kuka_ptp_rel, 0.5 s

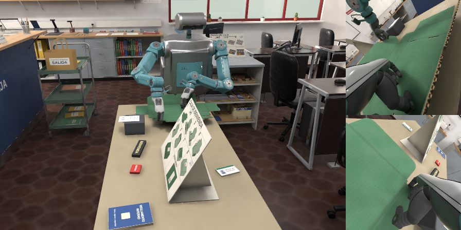R joints 72 32 -51 64 48 -77 25, 651 -294 38, -26 1 -97, 96 -6 -26, 28, tips 16 17 107, 16 78 108, 6 44 74. L joints 45 6 -71 112 10 -89 45, 387 -87 -1, -1 0 -100, -84 55 0, 28, tips 16 -17 106, 16 -77 107, 6 -43 74. Torso joints 230. Base. Camera 2173 -489 715, -91 16 -39, 18 98 0

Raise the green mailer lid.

R: PTP_REL {A1 2.82, A2 9.58, A3 2.07, A4 20.63, A5 7.17, A6 -12.97, A7 4.95}
R: GRIP(27.7)
L: GRIP(34.9)
